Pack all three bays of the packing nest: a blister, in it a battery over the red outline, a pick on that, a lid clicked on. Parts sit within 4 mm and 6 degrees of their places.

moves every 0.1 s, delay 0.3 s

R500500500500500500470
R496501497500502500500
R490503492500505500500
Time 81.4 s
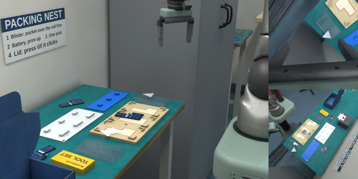C521 R538577577501600504408502460110e607493522

R479506484500510500500
R468508475500517501500
R461509467500523501500e474496494
R460510463500528501500e473497493
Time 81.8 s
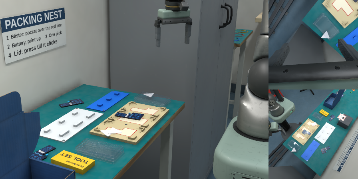C521 R535578575501600504406502465110e605492522

R461510460499531502500e475498495
R464510460499532502500e477499496
R467509459500533501500e477500496
R468509459500533501500e478501496
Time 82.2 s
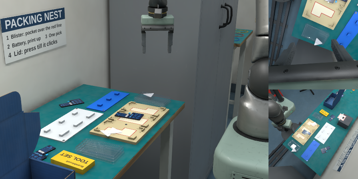C521 R518582560501600504400501502080e595491521

R471508458499533501500e479501496
R474508458499534501500e480501496
R475509458500534501500
R477509457500533501500e482505502
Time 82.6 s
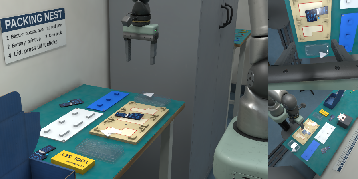C521 R504586542501600503413499549080e585491519

R479508456499533501500e482506506
R480508454499534501500e480508509
R481509451499534501500e478508505
R482510449499533501500e476509504
